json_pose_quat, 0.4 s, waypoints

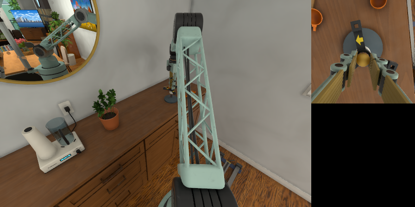R 703 -726 157, -1 0 -100, -94 34 0, 28. Camera 42 149 778, 56 -56 -61, -70 -71 0
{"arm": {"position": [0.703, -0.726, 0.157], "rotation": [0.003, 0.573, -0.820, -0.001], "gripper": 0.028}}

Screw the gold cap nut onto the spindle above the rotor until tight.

{"arm": {"rotation": [0.001, 0.276, -0.961, 0.001], "gripper": 0.000}}
